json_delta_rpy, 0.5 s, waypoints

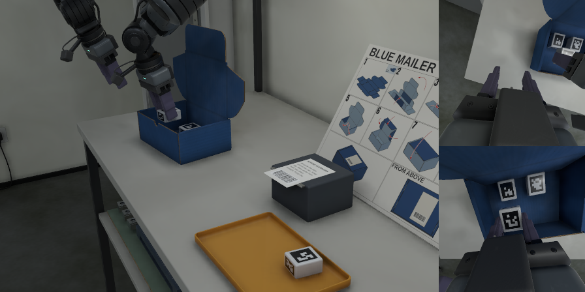R 323 103 85, 25 2 -97, 12 -99 1, 41. L 242 246 150, 37 5 -93, 13 -99 0, 50. Base. Camera -128 -1113 511, 41 83 -38, 89 -46 -4

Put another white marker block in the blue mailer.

{"right": {"position": {"x": 1.9, "y": -1.7, "z": -57.0}, "rotation": {"roll": 0.5, "pitch": -0.1, "yaw": 0.3}, "grip": 0.62}, "left": {"position": {"x": 0.2, "y": -1.0, "z": -0.2}, "rotation": {"roll": -0.1, "pitch": 0.0, "yaw": 0.0}}}
